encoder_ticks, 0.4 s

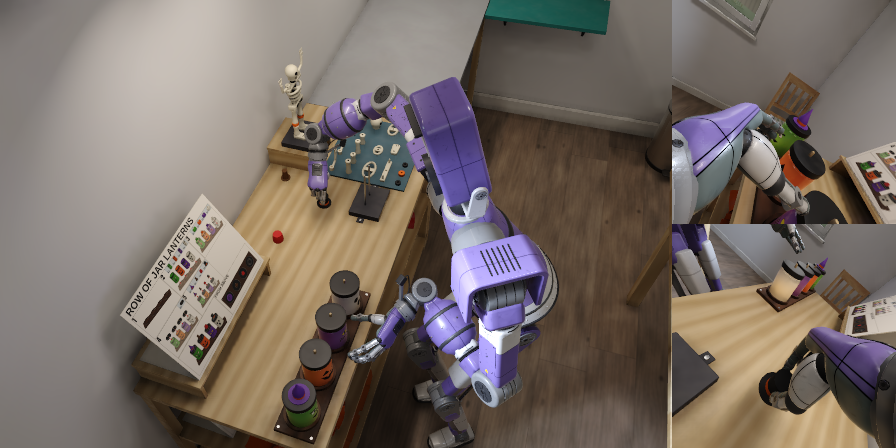R joints 81 85 -100 68 145 -64 -116, 321 -509 98, 0 -1 -100, 29 96 -1, 16, tips 16 25 124, 16 67 125, 6 45 63, -10 42 56. L joints 15 21 -67 124 110 97 -25, 342 62 163, 90 -24 -37, -26 -96 0, 96, tips 15 9 124, 21 -103 125, 4 -103 125, -12 -103 121. Torso joints 480. Base. Camera 469 815 1552, -9 -63 -77, -98 20 -6
2972,3015,914,2825,3697,1323,727,16,16,25,124,16,67,125,6,45,63,-10,42,56,2220,2285,1281,3456,3299,3153,1768,96,15,9,124,21,-103,125,4,-103,125,-12,-103,121,480,0,0,2048

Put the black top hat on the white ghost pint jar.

2971,3015,913,2825,3698,1322,726,0,16,39,121,17,54,122,7,45,63,-10,42,56,2220,2285,1280,3456,3298,3153,1768,96,15,9,124,21,-103,125,4,-103,125,-12,-103,121,480,-23,-31,2049
